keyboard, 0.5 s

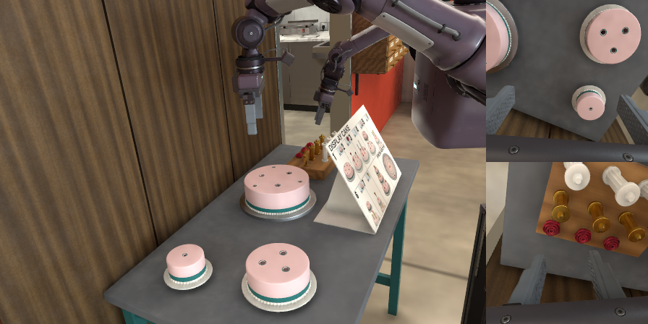R 262 523 1543, -32 95 3, -12 -1 -99, 44. L 2 297 910, 0 100 0, -16 0 -99, 110. Base. Camera 696, -4 40 91, 100 10 0

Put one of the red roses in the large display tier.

R> d10 f12 w17 e2 l2
